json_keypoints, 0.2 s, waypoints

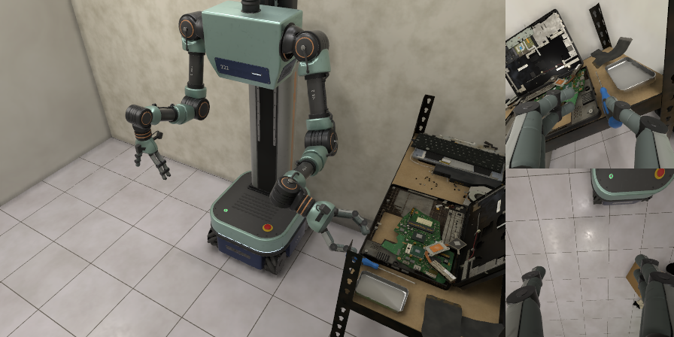R 432 -237 660, 0 0 -100, 0 100 0, 126, tips 0 -75 146, 12 74 147, -12 74 147. L 488 585 766, 1 95 -31, 87 -16 -47, 45, tips 0 32 145, 12 -30 146, -12 -30 146. Camera 1205 705 1537, -67 -42 -61, -51 86 -2
{"right": {"points": [432.3, -237.2, 780.0, 432.5, -310.5, 660.2, 432.5, -164.4, 659.8], "thumb": [0.0, -74.9, 145.6], "index": [11.5, 73.6, 146.7], "middle": [-11.5, 73.6, 146.7]}, "left": {"points": [487.7, 470.5, 802.6, 516.6, 579.5, 750.3, 460.4, 589.8, 780.8], "thumb": [0.0, 32.1, 145.5], "index": [11.5, -29.8, 146.3], "middle": [-11.5, -29.8, 146.3]}}

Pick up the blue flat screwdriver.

{"right": {"points": [432.2, -237.2, 779.8, 432.5, -310.4, 659.9, 432.5, -164.3, 659.7]}, "left": {"points": [497.9, 439.4, 771.6, 526.6, 555.0, 736.3, 470.8, 560.6, 767.6], "thumb": [0.0, 31.1, 145.4], "index": [11.5, -30.2, 146.1], "middle": [-11.5, -30.2, 146.1]}}
